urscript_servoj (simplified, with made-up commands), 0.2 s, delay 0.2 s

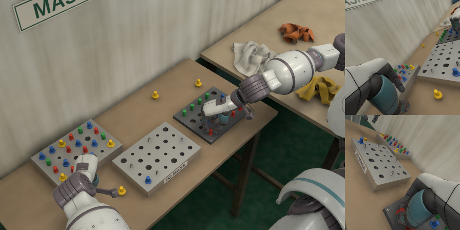R joints 122 38 -88 124 56 -64 53, 642 65 858, 5 5 -100, 75 66 6, 0, tips 22 43 154, 24 72 156, 9 54 88. L joints 77 101 -43 105 125 -41 -36, 649 567 944, 20 -12 -97, -84 49 -23, 11, tips 21 -36 153, 23 -80 155, 9 -54 93. Torso joints 285. Base. Camera -91 840 2031, 54 -43 -72, -61 -79 1
right: servoj([2.1304, 0.6572, -1.5441, 2.1715, 0.9746, -1.1098, 0.9233])
right: rq_move(255)
right: set_thumb([0.022, 0.043, 0.154])
right: set_index([0.024, 0.072, 0.156])
right: set_middle([0.009, 0.054, 0.088])
left: servoj([1.3363, 1.7584, -0.7518, 1.8240, 2.1754, -0.7207, -0.6359])
left: rq_move(232)
left: set_thumb([0.021, -0.036, 0.153])
left: set_index([0.023, -0.080, 0.155])
left: set_middle([0.009, -0.054, 0.093])
set_torso([0.285])
set_base([0.000, 0.000, 0.0000])

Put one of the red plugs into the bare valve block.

right: servoj([2.1551, 0.6566, -1.5204, 2.1727, 1.0168, -1.1289, 0.9131])
right: set_thumb([0.022, 0.050, 0.152])
right: set_index([0.025, 0.065, 0.154])
right: set_middle([0.009, 0.054, 0.084])
left: set_index([0.023, -0.080, 0.154])
left: set_middle([0.008, -0.054, 0.093])
set_base([0.000, 0.000, 0.0001])
